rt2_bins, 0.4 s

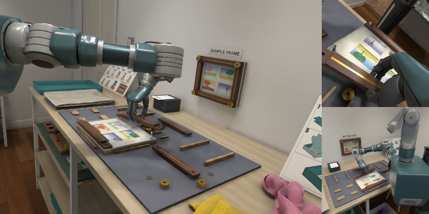R 312 -431 867, -6 -5 -100, -71 71 0, 25, tips 15 26 124, 24 66 125, 7 66 125, -10 41 57, -21 38 54. Base. Camera -624 -460 1188, 96 -6 -27, -3 -99 10

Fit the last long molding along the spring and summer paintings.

0 123 134 130 127 129 113 229 128 128 128 128 128 128 128 128 128 128 128 128 128 128 128 128 128 128
